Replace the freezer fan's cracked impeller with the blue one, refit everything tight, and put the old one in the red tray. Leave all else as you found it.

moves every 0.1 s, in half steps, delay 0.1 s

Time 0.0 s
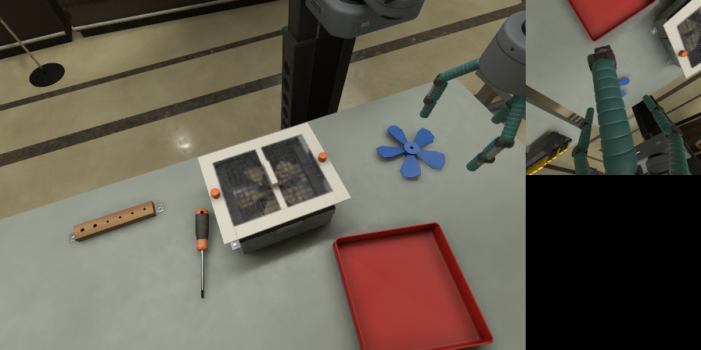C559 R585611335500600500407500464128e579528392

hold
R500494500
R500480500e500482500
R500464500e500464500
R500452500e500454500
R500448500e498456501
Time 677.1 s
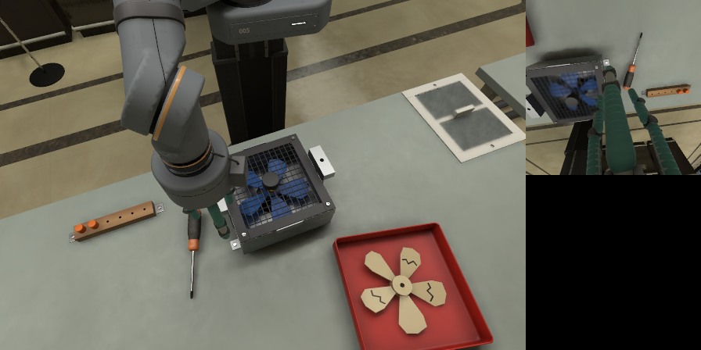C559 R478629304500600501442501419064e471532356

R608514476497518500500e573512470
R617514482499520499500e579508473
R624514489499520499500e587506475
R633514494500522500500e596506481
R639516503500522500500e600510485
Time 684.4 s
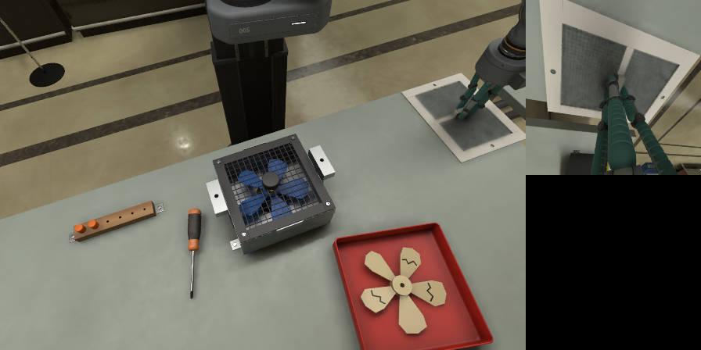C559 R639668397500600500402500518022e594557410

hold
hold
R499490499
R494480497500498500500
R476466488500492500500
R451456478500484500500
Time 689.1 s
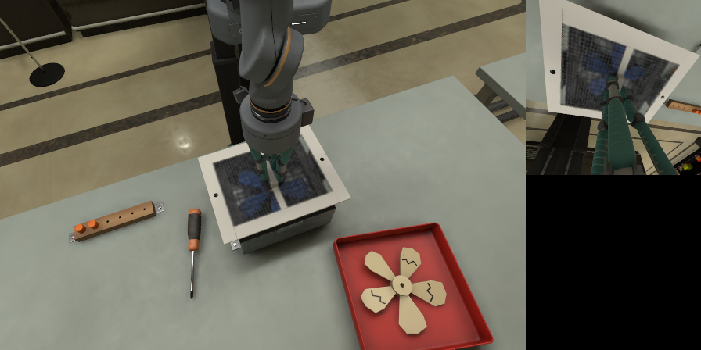C559 R500639334500600500481500402022e498513361

hold
hold
hold
R499500499
hold
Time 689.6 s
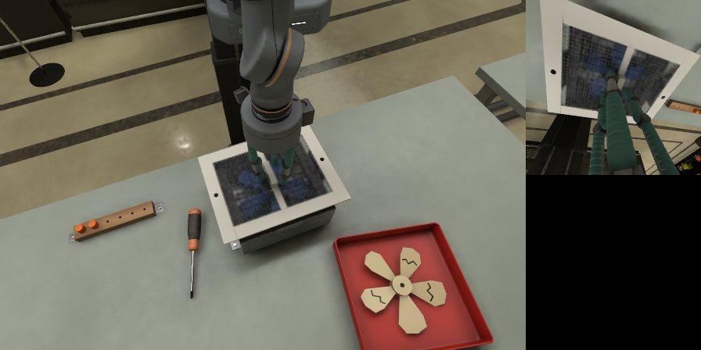C559 R500640334500600500482500402045e498513361

hold
hold
R500488500500500500489
R500472500
R490452499500502500500
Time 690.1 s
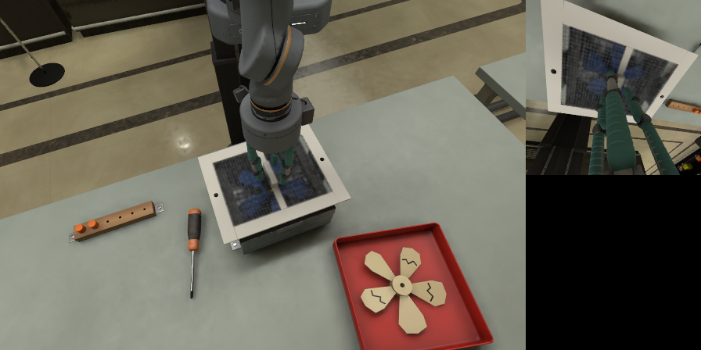C559 R500637334500600499481499402037e497511363

R476438496500506500500
R447444491500514500500
R421460488500522500500
R398480483501528499500
R386492480501530499500
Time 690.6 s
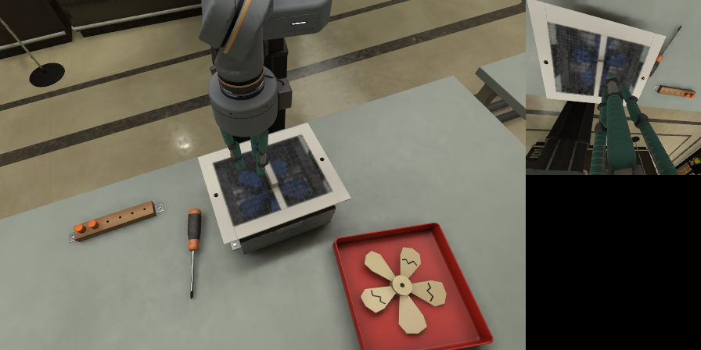C559 R484625332500600499467499406034e487507371

R384498480501532501500
R385500481501532501500
R385502481499532501500
R384502480499532501500
R384508480499532501500
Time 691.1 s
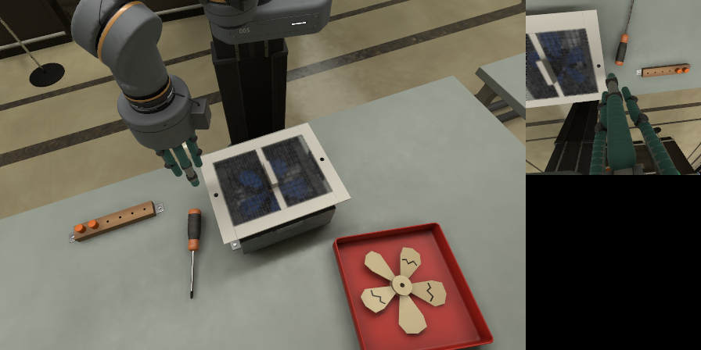C559 R453625327500600500441500420034e468511367

R385516481500532500500
R389528483499532501500
R393538481499530501500
R396546481499528501500
R398552483499528501500
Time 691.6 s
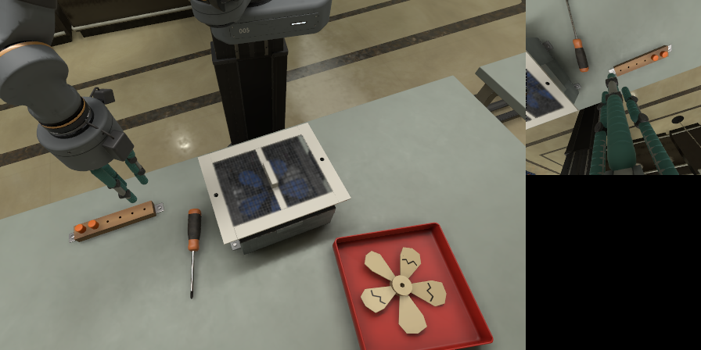C559 R424633322501600500420501440034e448521360

R398556483499528501500
R399556481499528501500
R403552482497526503500
R413548484497524503500
R436536489499518501500
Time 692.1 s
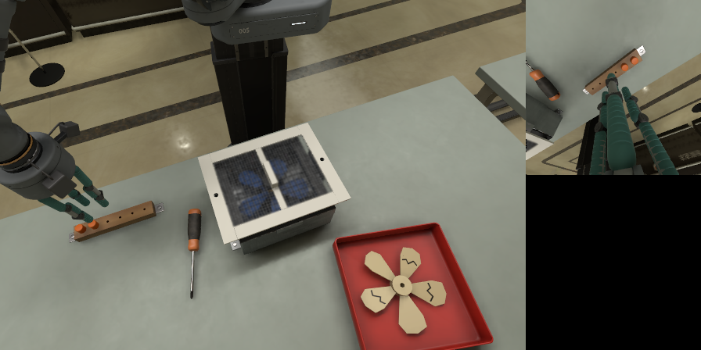C559 R398647318501600500408501461034e429540355

R462524491499512501500
R483510492
hold
R501500499
hold
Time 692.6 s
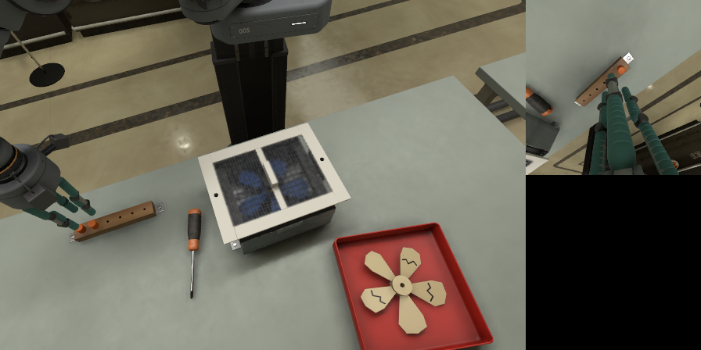C559 R392650317500600500406500466034e426546355

hold
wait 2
R500510500
R499522499
R499538499
R499546499
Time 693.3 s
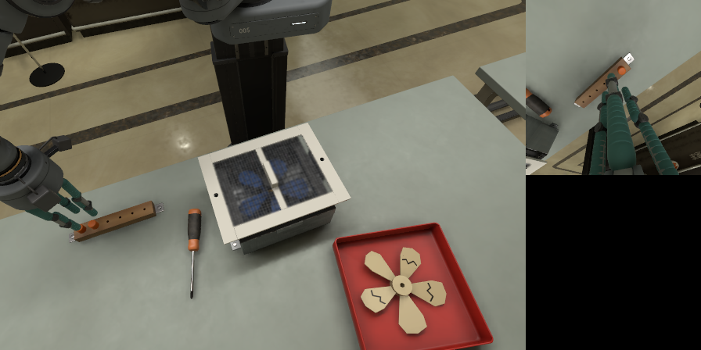C559 R392653317500600500406500466034e425548354

R500546500
R500538500
R500526500
R500516500
R500508500
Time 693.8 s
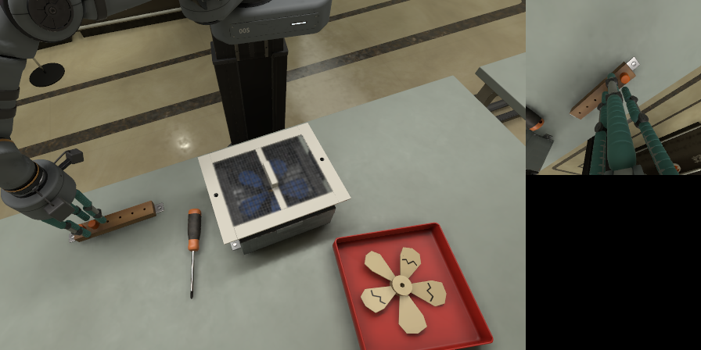C559 R392664317500600500406500466034e424555352

hold
hold
R500500500501500501473
hold
R500500500
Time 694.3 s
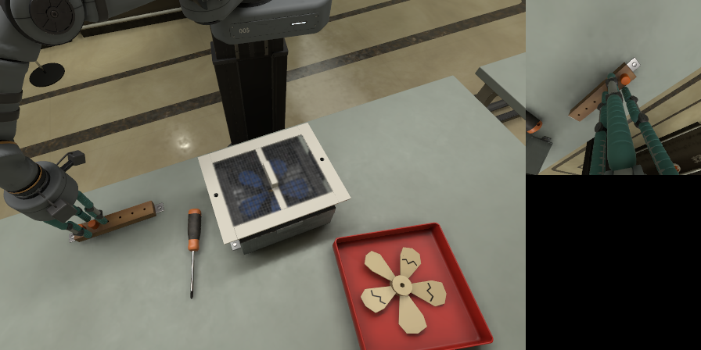C559 R392664317500600500406500466030e424555352

hold
hold
hold
hold
hold
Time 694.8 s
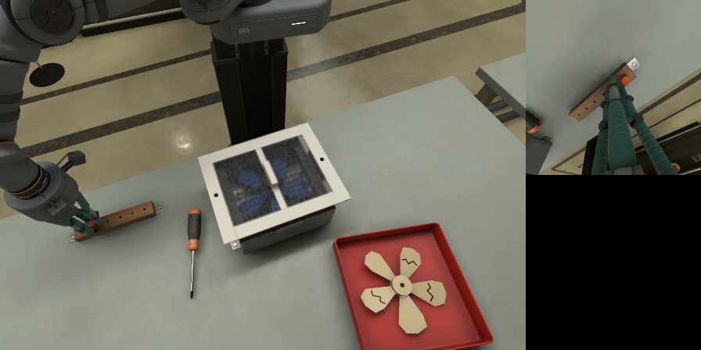C559 R392664317500600500406500466017e424555352

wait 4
R499500501
hold
hold
hold
R499494501
R499490501
R499482501
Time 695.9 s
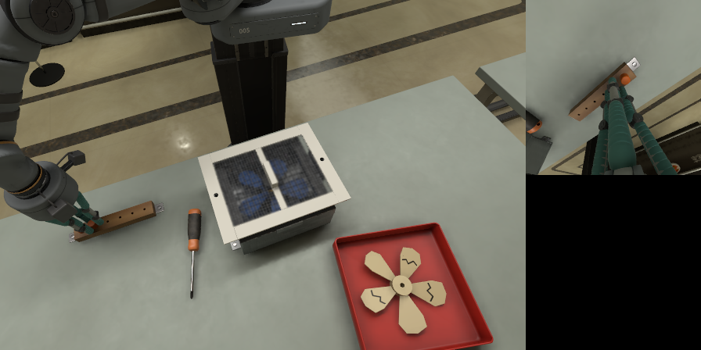C559 R392663317500600500406500466017e424554352

R501474501
R511466503
R528460502
R560456504
R585454507
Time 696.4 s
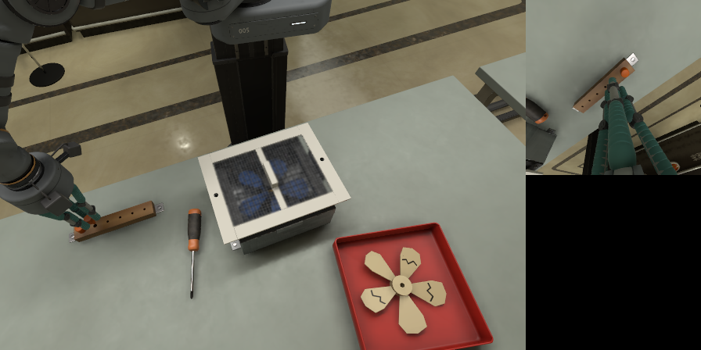C559 R396655317499600500406499466017e429544353

R603452508
R612452510
R613454512
R613456512
R615456510
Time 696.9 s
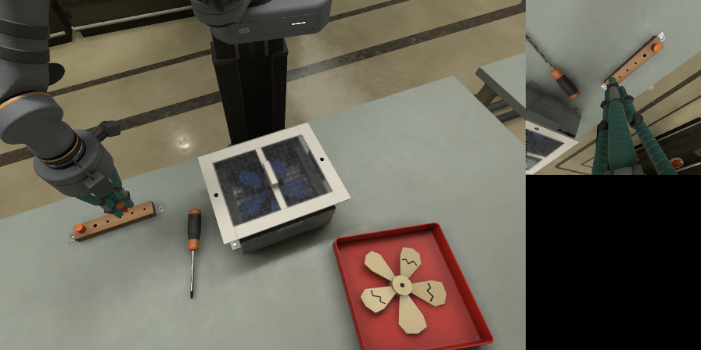C559 R424642320499600499406499466017e450525355

R615456510
R615456510
R613458509e587464522
R611462509
R602468509
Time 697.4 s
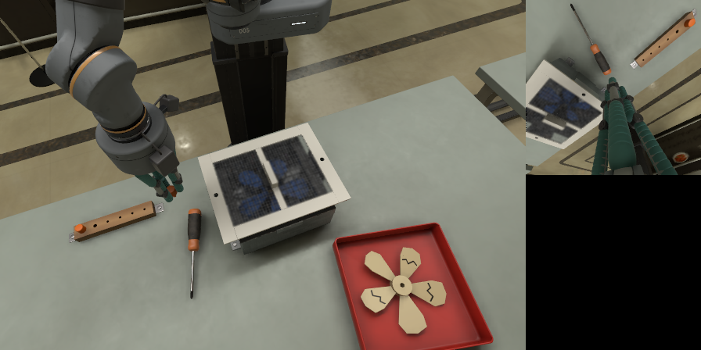C559 R455631322499600500406499466017e473514361

R577478507
R548486505
R523494502
hold
hold
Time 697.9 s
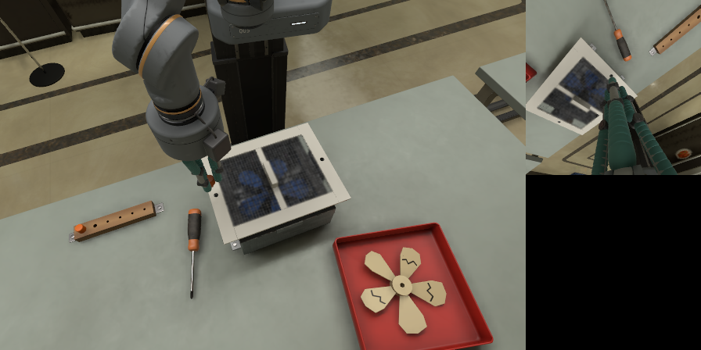C559 R470626324499600500406499466017e481511364

R499500499
hold
hold
R500506500
R500514500
R499522499
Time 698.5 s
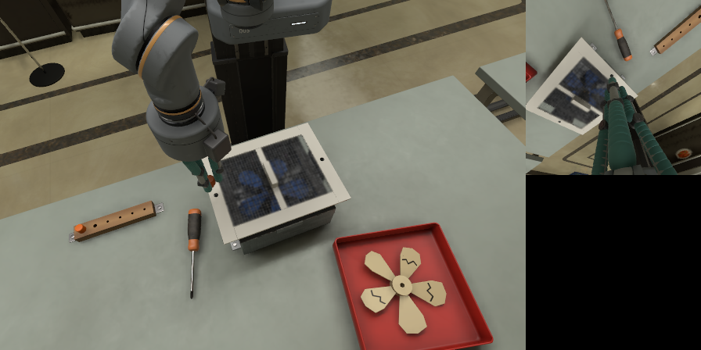C559 R470627324500600500406500466017e481512363

R499528499
R500530500
R501526499
R500516497
R499508499
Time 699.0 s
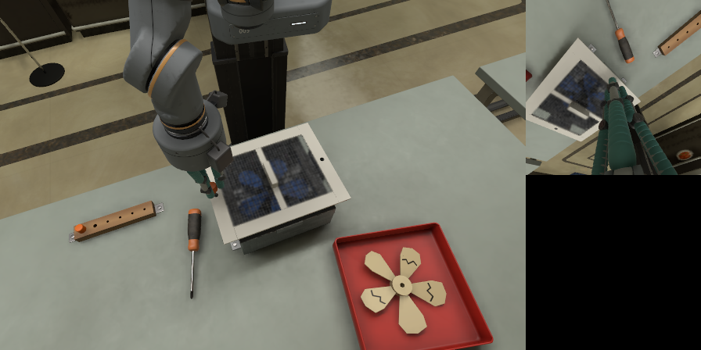C559 R470634323500600501406500466017e480515359

R500504500
hold
hold
hold
R500502500
R500504500
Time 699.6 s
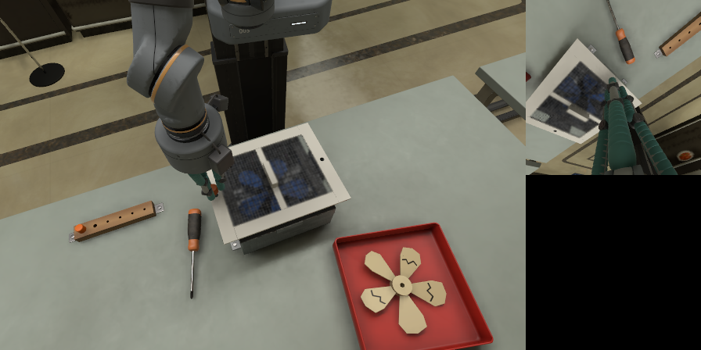C559 R469635323500600500406500466017e480515359

R500508500
R500512500
R500514500
R500510500
R499508499
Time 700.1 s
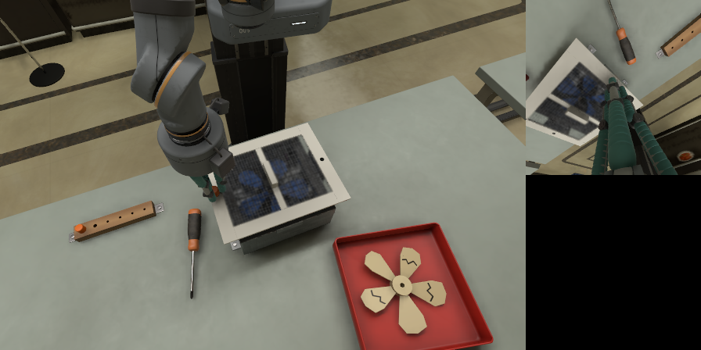C559 R470637323500600500406500466017e479516357

R499508499
hold
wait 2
R499504499
R499506499
R499508499
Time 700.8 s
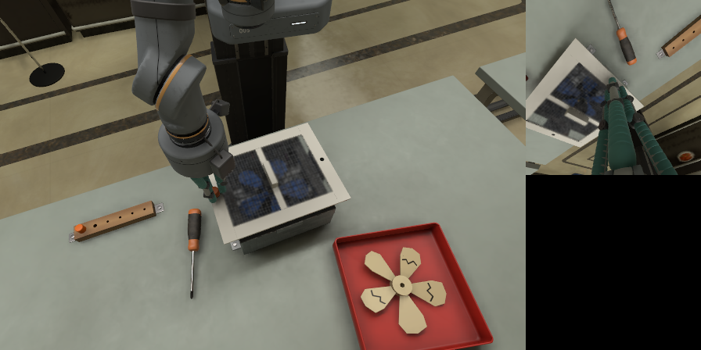C559 R470638323500600501406500466017e479517356

R499512499
R499516499
R499518499
R499522499
R499518499
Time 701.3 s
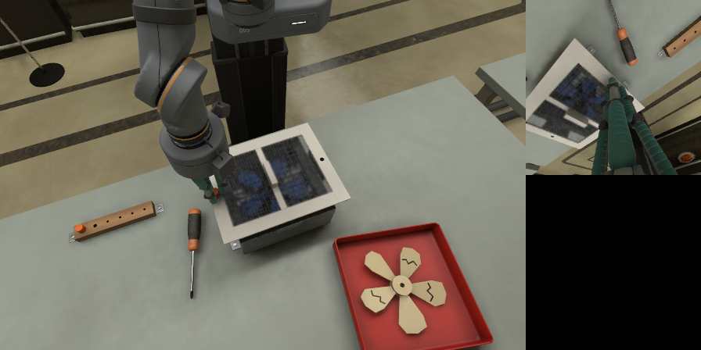C559 R470640323500600500406500466017e479518355

R499520499
R499522499
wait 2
R499520499
R499516499
R499510499
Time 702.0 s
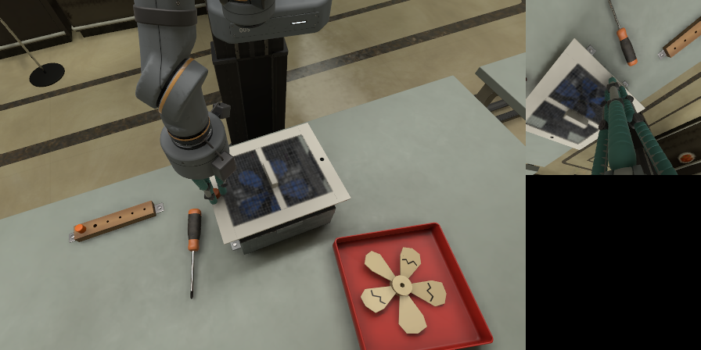C559 R470640323500600500406500466017e479518355

R499504499
R499500499
R499496499
hold
hold
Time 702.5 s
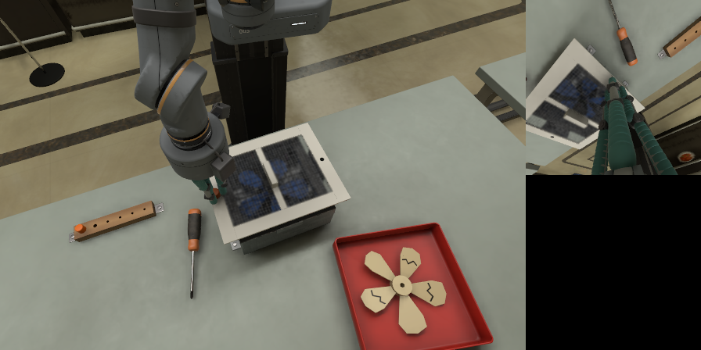C559 R470640323500600501406500466017e479518356

R499496499499500501517
hold
hold
hold
hold
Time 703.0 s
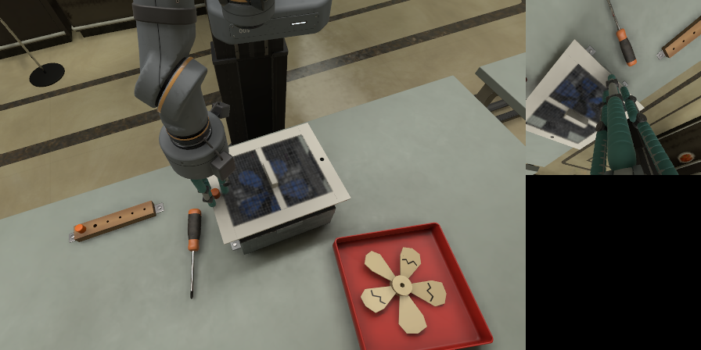C559 R469639323499600500406499466034e479517356

hold
hold
hold
R500488500
R497474500
R487456499500504500500
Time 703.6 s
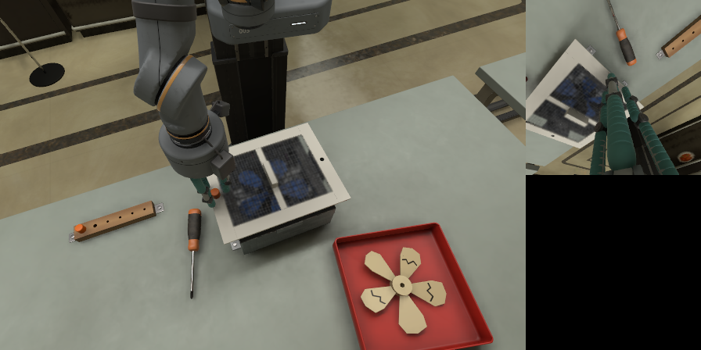C559 R469637323499600500406499466034e480516358

R474444498500510500500
R445450494500518500500
R419466492500528497500
R398488488500536497500
R388506487500540500500
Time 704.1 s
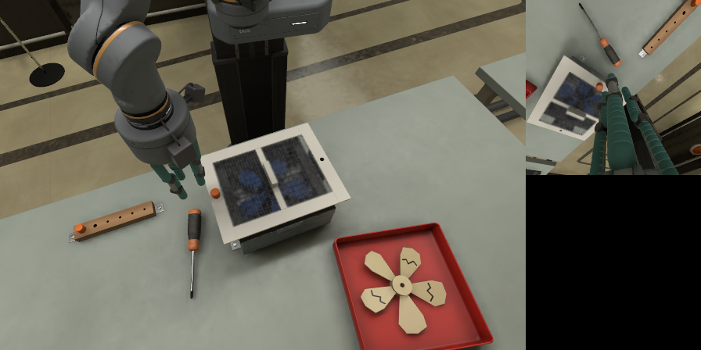C559 R453626321500600500401500486034e471514362

R387522488500540500500
R391530490500540500500
R392538488499538501500
R394542487499538501500
R394544487499538501500
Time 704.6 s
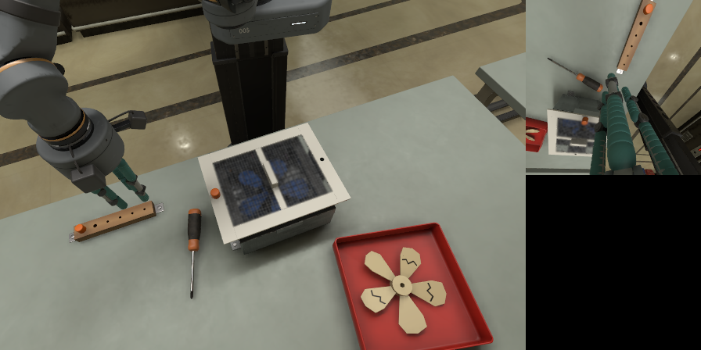C559 R424634318501600500403501523034e450525357

R392544488499538501500
R392544488499536501500
R396544487497536503500
R402542487497536503500
R409536488499532501500
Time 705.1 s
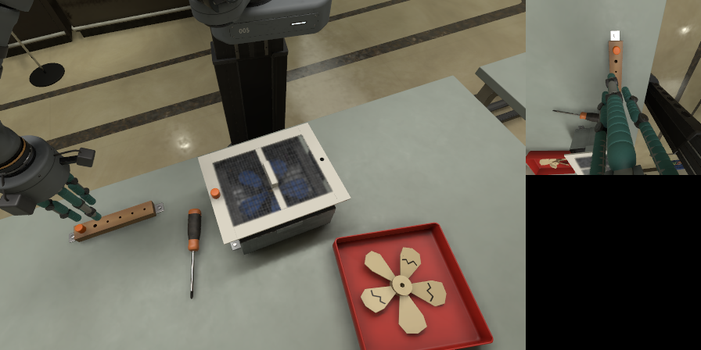C559 R396646316501600500416500555034e430543353

R432528490499524501500
R456518494499514501500
R480508495497506503500
hold
hold
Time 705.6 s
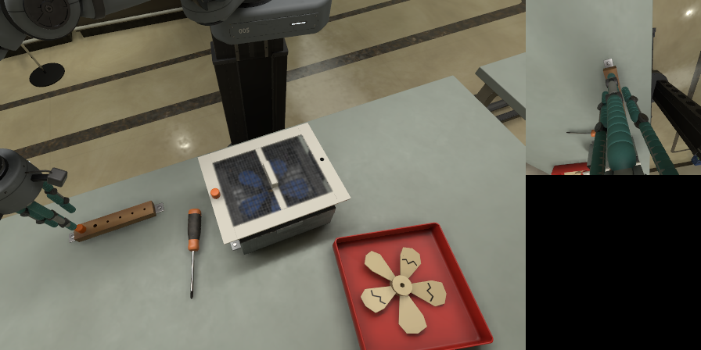C559 R385650315500600500424500565034e423553354

R501500499500500500500
hold
R500500500
hold
hold
R500510500
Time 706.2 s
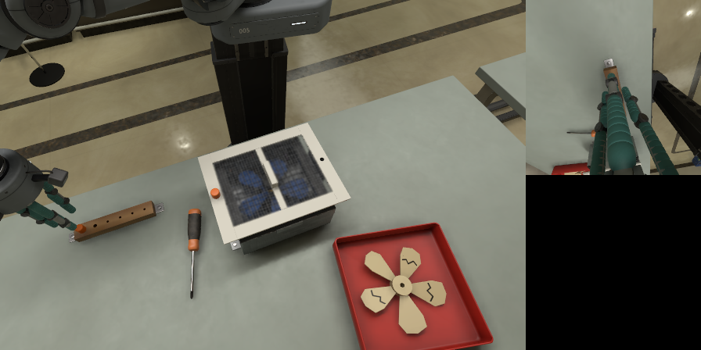C559 R385650315500600500424500565034e423553354

R500524500
R501538499
R501546499
R500544500
R500538500
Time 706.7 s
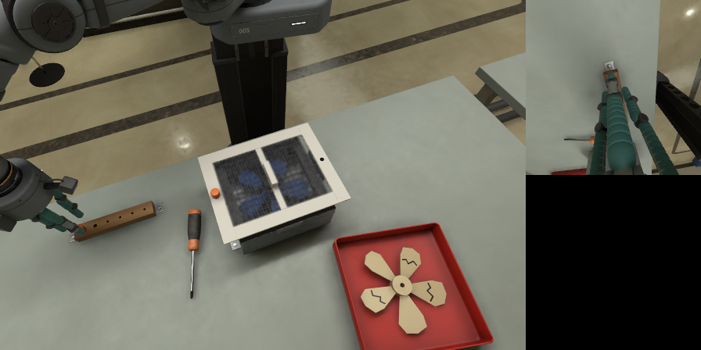C559 R385660315500600500424500565034e422560352

R500526500
R500518500
hold
hold
hold
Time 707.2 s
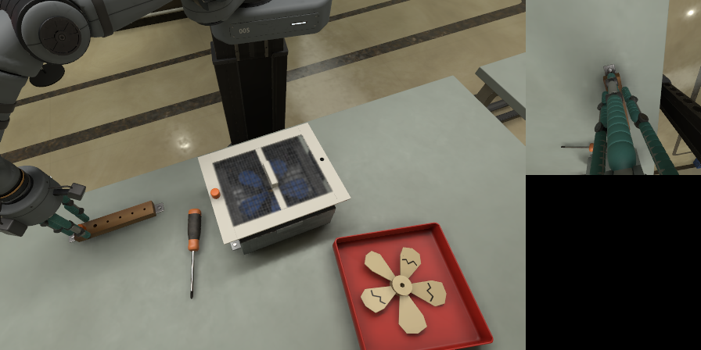C559 R385664315500600500424500565034e422563352

hold
R500500500500500500473
hold
hold
hold
hold
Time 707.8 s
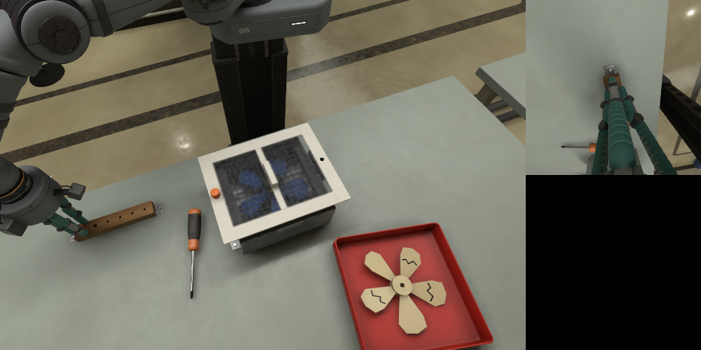C559 R385664315500600500424500565018e422563352

hold
hold
hold
hold
hold
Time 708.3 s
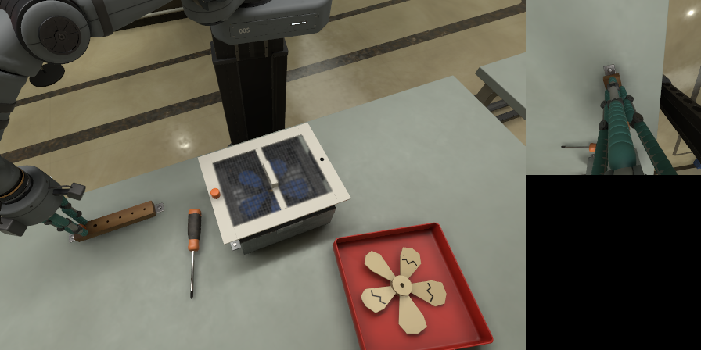C559 R385664315500600500424500565017e422563352

R500496500
R500490500
R500482500
R503474500
R514466503
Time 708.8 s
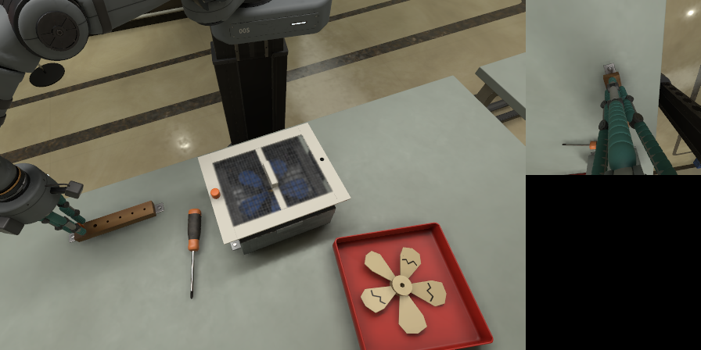C559 R385660315500600500424500565017e422560352

R531460508
R560456513
R587456519
R605456523
R612456524
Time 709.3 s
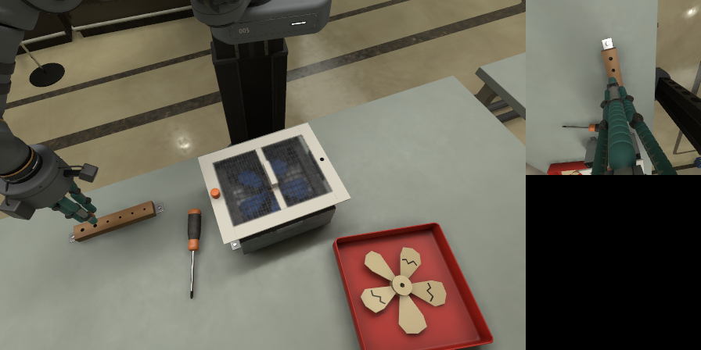C559 R403649318499600499424500565017e435540354

R615458524
R614458526
R614458526
R615458524
R615460524
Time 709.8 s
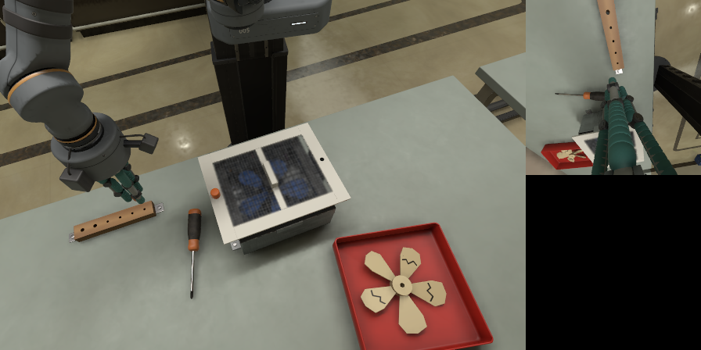C559 R433638324499600499424500565017e458521359

R615462524
R617470526
R619476526
R619484526
R619490526
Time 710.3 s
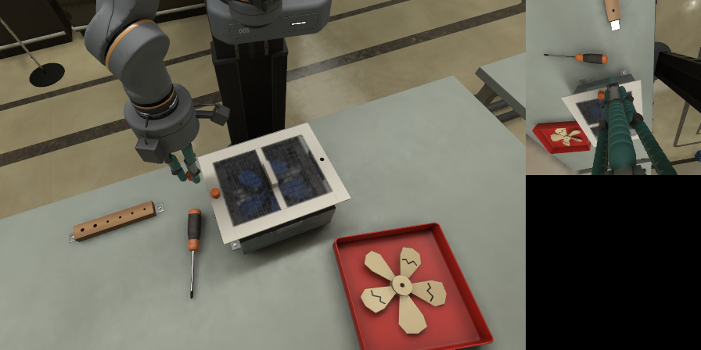C559 R465630331499600499424500565017e481511367

R621494524
R622494526
R622492526
R621492527
R619494526
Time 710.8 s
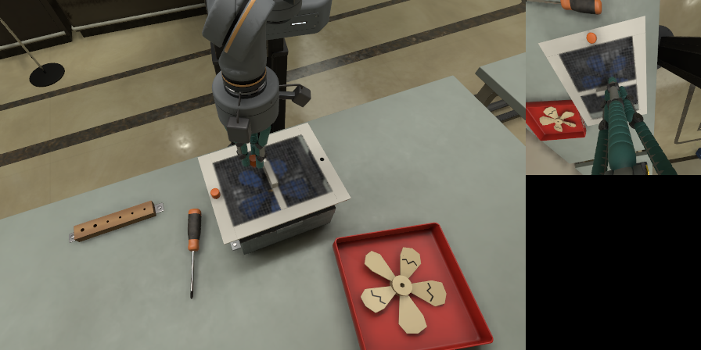C559 R497628338499600500424500565017e503508374

R619494526
R615494524
R605494523
R581496517
R551498510
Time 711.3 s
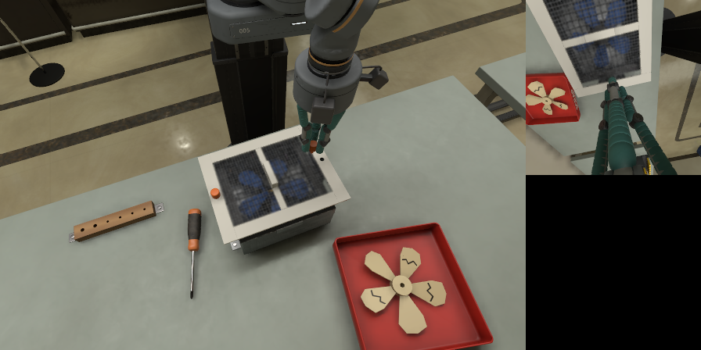C559 R526626344499600500424499565017e520507381

R524498504
hold
hold
hold
hold
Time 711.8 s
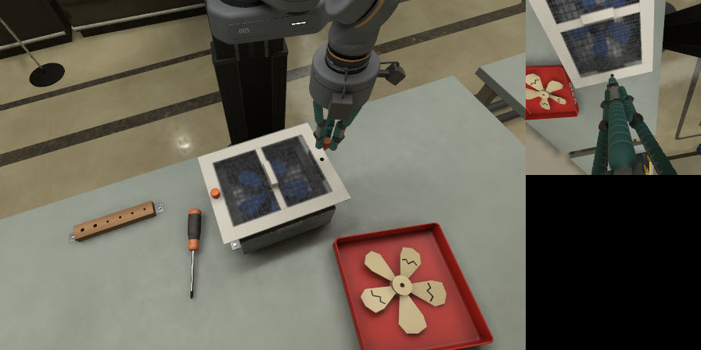C559 R529626344500600500424500565017e521507382

R500506500
R497514500
R497524500
R499530499
R500530500
R500524500
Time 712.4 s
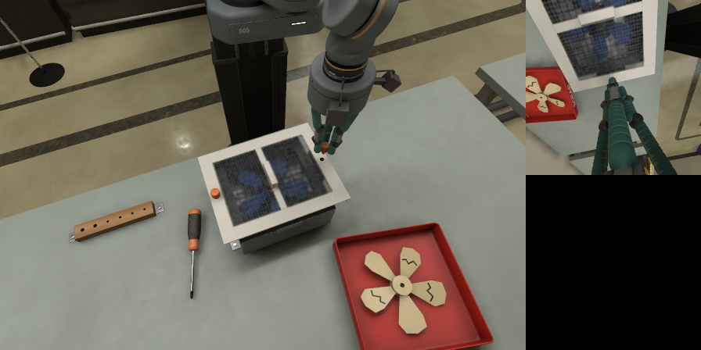C559 R528632344500600500424500565017e522510377

R499516501
R499508501
R500504500
hold
hold
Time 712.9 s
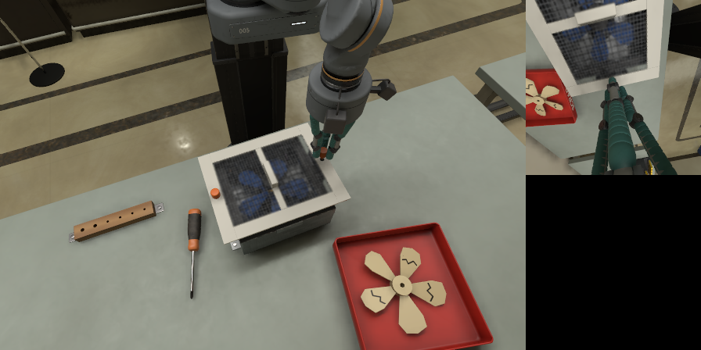C559 R528635344500600500424500565017e523511375

hold
R500502500
R500504500
R500508500
R500510500
R500512500
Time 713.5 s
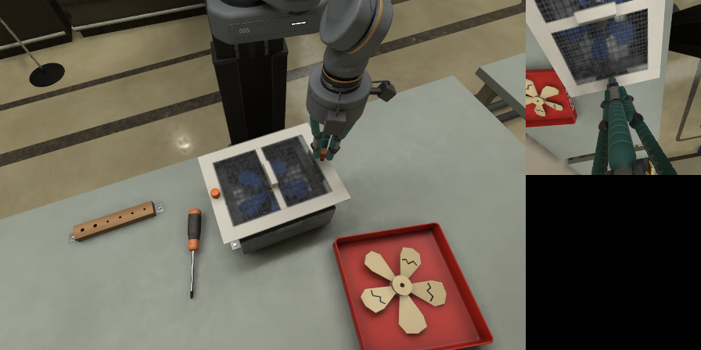C559 R528636344500600500424500565017e523512374

R500510500
R499508499
R499508499
hold
hold
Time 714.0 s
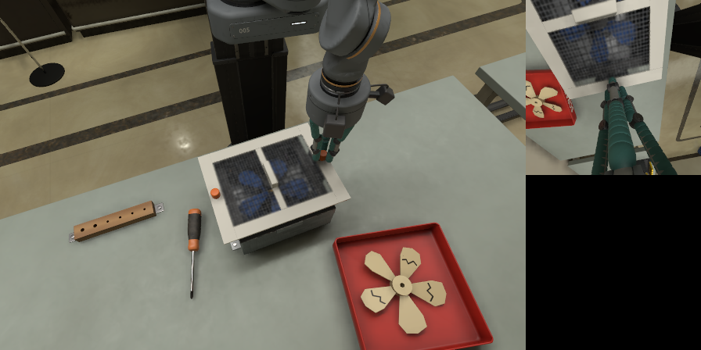C559 R528638344500600500424500565017e523512372

hold
R499504499
R499506499
R499508499
R499512499
R499516499
R499520499
